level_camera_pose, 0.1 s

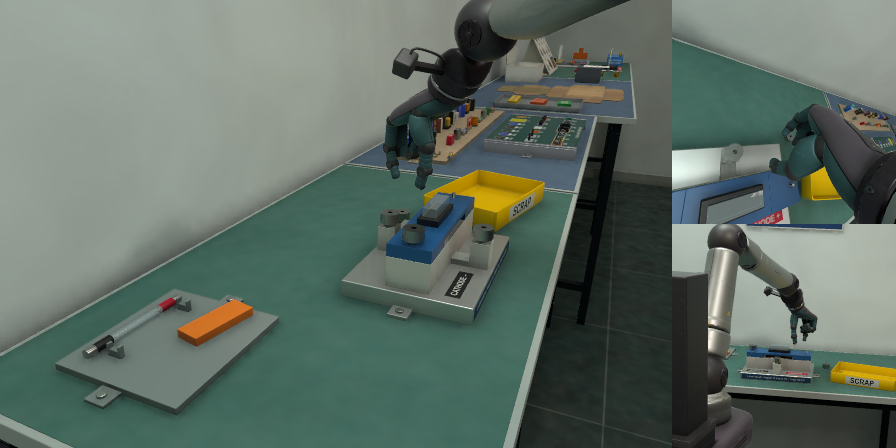R 106 230 790, 0 100 0, -54 0 84, 26, tips 15 18 125, 15 75 125, 6 43 74, -10 40 66, -21 39 59. Camera 346, 0 36 93, 100 0 0
R526557447500600500446500584026t500500500i500500500m500500500r500500500l500500500

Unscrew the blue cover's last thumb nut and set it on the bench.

R526553434500600500472500596026t500499500r500499500
